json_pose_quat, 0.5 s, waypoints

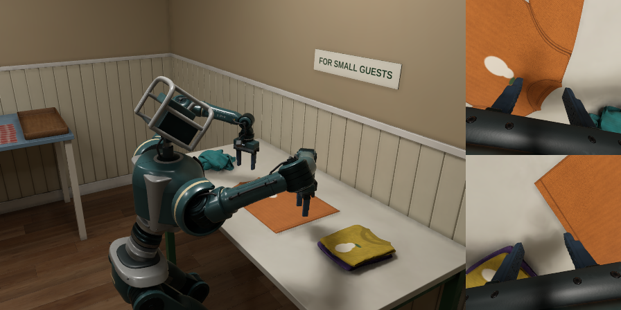R 469 -199 108, -1 1 -100, 37 93 1, 66. L 473 212 127, 0 0 -100, -40 92 0, 66. Base. Camera -415 -1232 874, 46 80 -38, 87 -49 0
{"right": {"position": [0.469, -0.199, 0.108], "rotation": [0.004, -0.189, -0.982, -0.005], "gripper": 0.066}, "left": {"position": [0.473, 0.212, 0.127], "rotation": [0.001, 0.203, -0.979, -0.001], "gripper": 0.066}, "base": [0.000, 0.000, 0.000]}

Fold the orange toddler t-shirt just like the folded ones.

{"right": {"position": [0.464, -0.161, 0.091], "rotation": [0.005, -0.530, -0.848, -0.003], "gripper": 0.057}, "left": {"position": [0.464, 0.227, 0.097], "rotation": [0.000, 0.543, -0.840, -0.001], "gripper": 0.057}}
